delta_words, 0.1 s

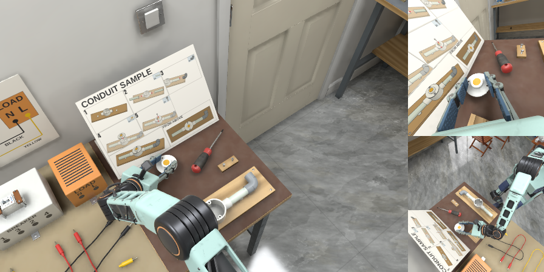R -156 1036 570, 37 55 75, 89 0 -45, 48. Camera 1082, -2 84 55, 100 2 0

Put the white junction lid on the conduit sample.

R right 0 tipaway 0
